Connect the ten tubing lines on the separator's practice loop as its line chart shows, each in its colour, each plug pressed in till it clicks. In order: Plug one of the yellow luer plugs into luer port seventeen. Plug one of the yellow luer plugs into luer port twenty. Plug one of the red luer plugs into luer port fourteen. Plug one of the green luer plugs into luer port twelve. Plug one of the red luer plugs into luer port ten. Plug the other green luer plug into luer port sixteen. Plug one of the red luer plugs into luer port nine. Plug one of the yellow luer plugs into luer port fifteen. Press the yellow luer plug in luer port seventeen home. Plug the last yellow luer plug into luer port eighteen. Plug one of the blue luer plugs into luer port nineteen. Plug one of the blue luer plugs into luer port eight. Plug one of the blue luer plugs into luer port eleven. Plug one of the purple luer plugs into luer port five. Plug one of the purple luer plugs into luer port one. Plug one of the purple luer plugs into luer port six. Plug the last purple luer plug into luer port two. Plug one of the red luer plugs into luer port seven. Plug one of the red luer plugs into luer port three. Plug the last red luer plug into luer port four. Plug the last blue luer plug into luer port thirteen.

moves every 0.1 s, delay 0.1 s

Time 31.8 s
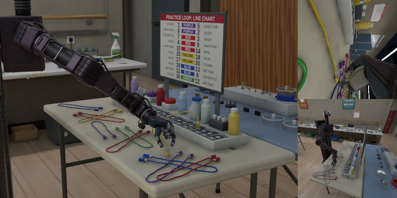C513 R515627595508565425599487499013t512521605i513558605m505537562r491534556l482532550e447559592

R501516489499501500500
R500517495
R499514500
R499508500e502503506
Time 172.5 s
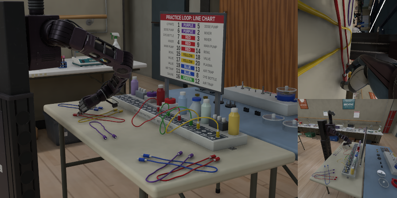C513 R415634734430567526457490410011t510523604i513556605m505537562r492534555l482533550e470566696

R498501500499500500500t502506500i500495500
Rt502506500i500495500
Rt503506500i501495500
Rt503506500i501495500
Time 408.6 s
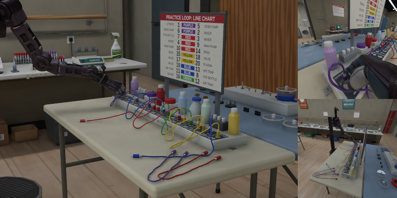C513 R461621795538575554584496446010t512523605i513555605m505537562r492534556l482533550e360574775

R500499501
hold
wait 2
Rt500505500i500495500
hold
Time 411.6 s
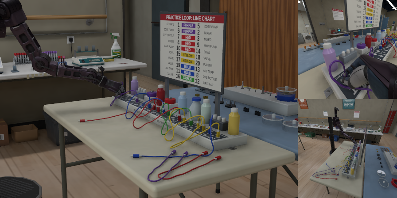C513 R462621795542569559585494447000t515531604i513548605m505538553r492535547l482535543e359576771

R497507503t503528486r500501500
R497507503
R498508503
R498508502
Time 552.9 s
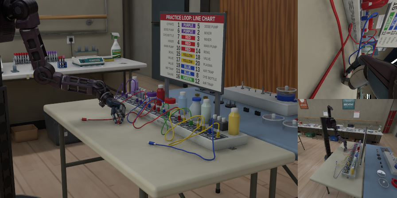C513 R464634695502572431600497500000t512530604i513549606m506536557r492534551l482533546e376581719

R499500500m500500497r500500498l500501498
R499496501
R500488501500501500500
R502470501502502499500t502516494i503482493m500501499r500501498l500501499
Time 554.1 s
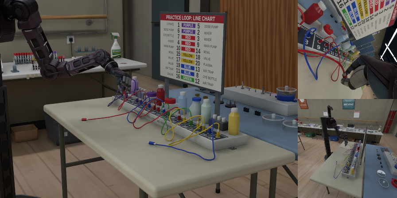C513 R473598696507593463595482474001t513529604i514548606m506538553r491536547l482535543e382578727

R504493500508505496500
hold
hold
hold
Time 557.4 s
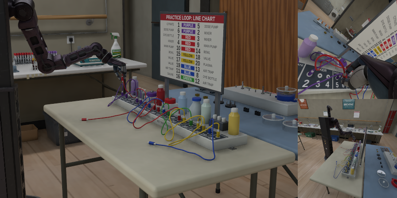C513 R465596767521598497598479494002t513529604i513549606m506538553r491536547l482535543e368575758

R512501505531515498500t500509498
R511502505531515498500
R510504505531515498500t500511497i502489496
R509509504529515498500t501510497i502491497
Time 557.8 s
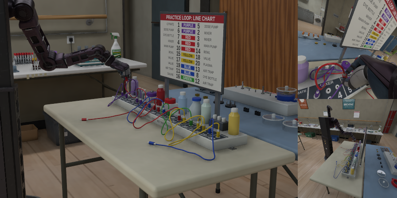C513 R470596770525591533593486467002t512529605i513548606m506538553r491536547l482535543e370572763

R505526502525513499500
R500543500519510499500
R497546498511505499500t502511496i501490496
R496538497t502513496i501488496
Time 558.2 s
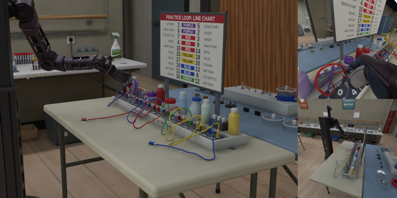C513 R472608772533577555587498450002t511529604i514548606m506538553r491536547l482535543e370572763

R496524498t503514495i502486495
R497513499t502509497i501490497
Ri502489496
Ri501489496
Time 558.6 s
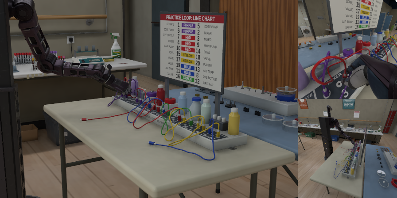C513 R472617771534575556586499450001t512529604i514549606m506538553r491536547l482535543e369574758

hold
R499499500500501500500
hold
hold
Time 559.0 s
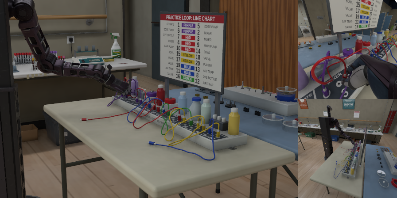C513 R472617771534575556586499449002t512528604i513548606m506538553r491536547l482535543e369574759

R500500503499500501500
R501501506498500503500
R503502510497500505500
R504503511497500506500
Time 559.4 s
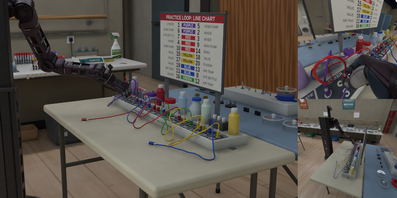C513 R472617772532577555586500449002t512528604i513548606m506538553r491536547l482535543e370573760

R503504510497500505500
R501504506498500503500
R500502503
hold
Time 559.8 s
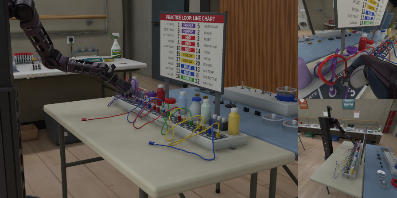C513 R473619776528581552586503449002t512528604i513548606m506538553r491536547l482535543e374570764

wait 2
R498500500500500499500
R498501499501500498500
R498502499
R499502500
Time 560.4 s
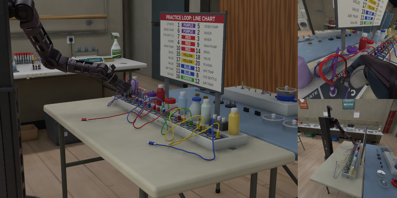C513 R473619776529580552586503449002t512528604i513548606m506538553r491536547l482535543e374570764

R499503500
R499503500
R499504500
R499504500t501512497i502488496
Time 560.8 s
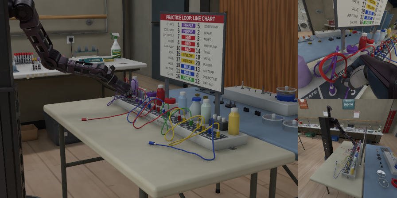C513 R473620776529580553586502449002t512528604i513548606m506538553r491536547l482535543e374570763

Rt501514496i502486495
R499503500t502516495i503484494
Rt501518493i503482492
Rt502519492i504480491
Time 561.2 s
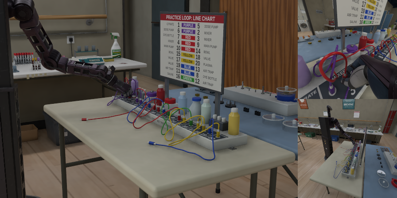C513 R473621775530580553586502449001t513529605i514548606m506538553r491536547l482535543e374571763

R499502501t501520492i501479490
hold
Ri503480491
hold
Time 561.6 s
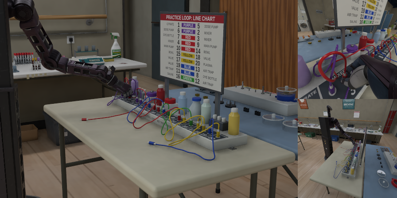C513 R473621776530580553586502449001t513529604i515547606m506537553r491536547l482535543e374571763

Rt503527487i504473485
R498503500t503529486i505472484
R498504500499500500500i505471484
R498505500499500499500
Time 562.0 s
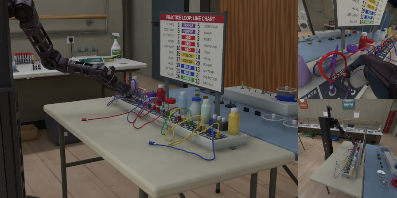C513 R473621776530580553586502449000t513529604i514547606m506537553r491536547l482535543e374571763

R497506501498500498500
R497507501498499497500
R497507502497499497500
R497507502497500497500
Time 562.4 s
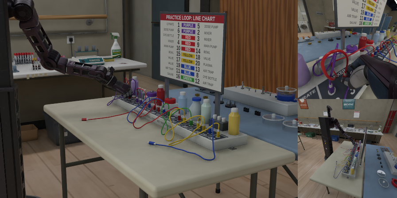C513 R473622775532580551586498449000t514530604i514547606m506537553r491536547l482535543e373571763

R497507502497500497500
R497508502497500496500
R497508502497500496500
R496508503497500497500
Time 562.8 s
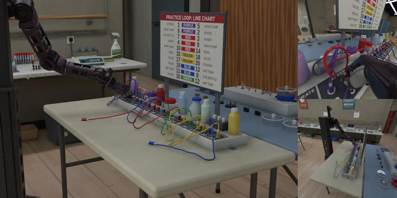C513 R473622775537579549586491449000t515530604i514548606m506537553r491536547l482535543e372571762

hold
hold
hold
hold
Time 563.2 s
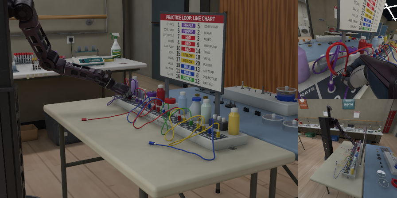C513 R473623776540579546585487449000t516531604i514548606m506537553r491536547l482535543e371571763

R497502501t500525488i505473485
R497500501t498512495i502486493m500499503r500500502l500500502
Rt497496500i500503499m500499506r500498507l501498506
R497499500t497491501i499509500r500499505l500499504
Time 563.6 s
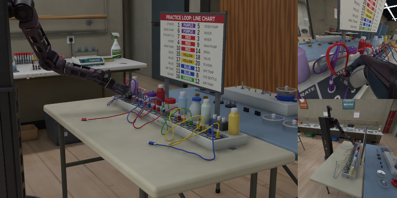C513 R472623776540579546585487449000t515531604i513549606m506537554r491536548l482535543e371571763

R496495498t497489501i499509500m500500504
R494488494t499492501i500507500m499500503r500500502l500500501
R488476487t500497500i500503499
R481464480m500500502l500500501
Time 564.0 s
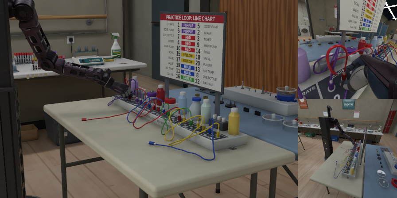C513 R471621775539580546585488449014t512521605i513558606m505536560r491535553l482534548e369572763

R475456475499502501500t500501500m500500503r500500501l500500501
R470454473497504504500r500500501
R467456472496507508500i500499501m500500501
R465458470494510510500l501500501
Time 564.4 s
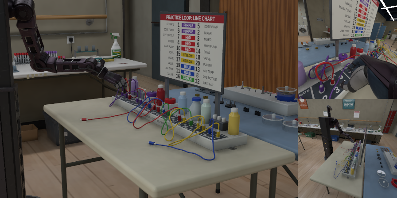C513 R462606766538581544584489447014t513521605i513559605m505536563r491534555l482533549e358573764

R464462469493512513500
R464466467492514515500m500500499
R464471463491517517500e507470535
R465477461489519519500e516458542
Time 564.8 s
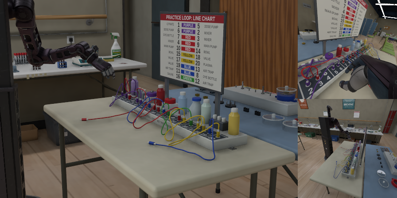C513 R448591753531590532577497436013t513521605i513558606m505536563r491534555l482533550e353566774

R468485459489519521500e526448544
R470493459488520522500e532452533
R475503458488521523500
R480513459488521523500
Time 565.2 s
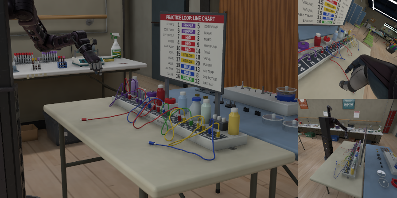C513 R435584737512598513558504418013t513521605i513558606m505536562r491534555l482533550e361549789

R486524460488520522500
R491534462488520521500
R496544466489518520500
R500550470490517518500
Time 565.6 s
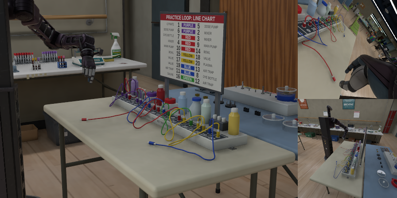C513 R428593721484599498532503405013t513521605i513558606m505536562r491534555l482533550e374548786

R501552475491515516500
R500551479492513514500e527520464
R499545485494509510500e523513471
R498536490497506505500
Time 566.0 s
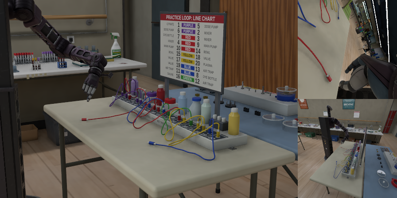C513 R428613711460591491511495401013t513521605i513558606m505536562r491534555l482533550e386557773

R498523496499503502500
R498512499
hold
hold
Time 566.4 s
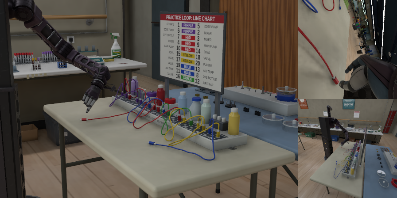C513 R427624708454589491505492400013t513521605i513558606m505536562r491534555l482533550e390560767

hold
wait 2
R497503499
R494507499501500499500
R491513498501501498500
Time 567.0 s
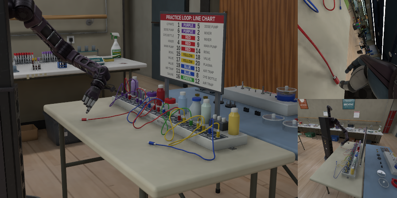C513 R427624708455589491506493400013t513521605i513558606m505536562r491534555l482533550e390561767

R489517497501501498500
R492519498501501498500
R496518499
R499514500
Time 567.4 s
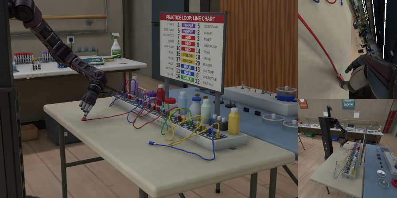C513 R424630707457590493504494400013t513521605i513558606m505536562r491534555l482533550e388563765

R499508500
hold
Rt503499500
Rt504499500
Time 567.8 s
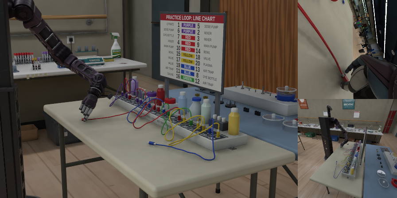C513 R424633707457590493504495400013t510522604i513558606m505536562r491534555l482533550e388564763

hold
Rt505499501
Rt503503501i500494500
hold
Rt503504501i500493500
Rt503505500i501493499
Rt503506500i501493500
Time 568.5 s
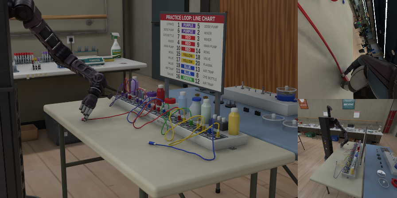C513 R424633707457590493504495400010t509522605i513553606m505536562r491534555l482533550e388564763

Rt503507500i501493500
Rt503507500i501493500
Rt503505499i501494498
Rt504512496i503487494m500500498r500500498l500500498
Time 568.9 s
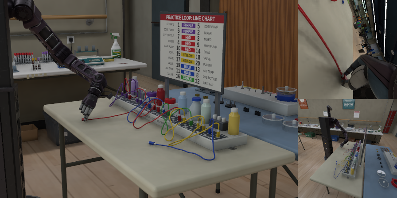C513 R424633707457590493504494400004t510526605i513548607m505536562r491534555l482533550e388564763

Rt505519493i504480491m500500497
Rt504519493i504478490r500500498
Rt504519493m500500497r500500498l501500498
Rr500500498
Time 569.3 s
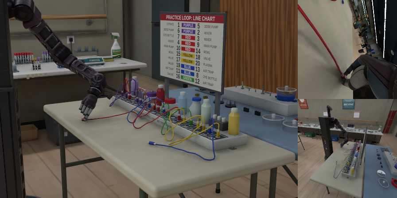C513 R424633706457590492504494400001t510528604i513548606m505536558r491534553l482533547e388565763

Rm500500497r500500498l501500498
Rr500500498l500500498
R498504502501499500500
R497501502500494500500m500500498r500500498l500500498
R497499501499488500500
R497497502499478500500t504517494i504480491m500500498r500501498l500501498e464514504
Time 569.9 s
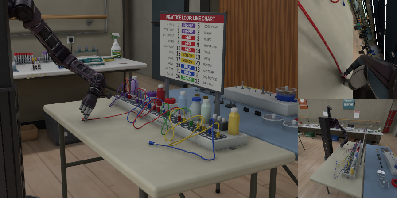C513 R424633707458590490509493401001t511528604i514547606m505536555r492534550l482533545e387565764

R497497503499469500500e448521499
R496499504500463499500t503515495i503485494m500501499
R496503504500464500500
R497506503500472500500t504505499i500495498m500501501r500501500l500500501
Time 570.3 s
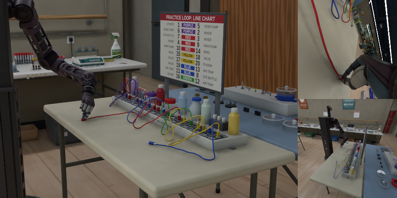C513 R423632707466590473548492413000t509532603i516541604m505537554r492535548l482534543e370571765

R498507502500481500500t504502500i498495498m500500502r500500501l500500502
R498507501501490500500
Ri500495498m500499503r500499502l501499502
Rr500500502
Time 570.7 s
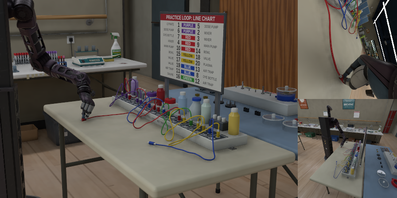C513 R424632708473590466567492426000t508533603i514543605m505537555r492535549l482534545e360573764

hold
R497506499500500500500l500500501
Rt505501500i500497499m500500501r500500501
R497504499t505496501i500504500m500500502r500500502l500500501
Rt505490502i499512501m500500504r500499504l500499503
R498503499t505488502i499514501m500500504l500499503
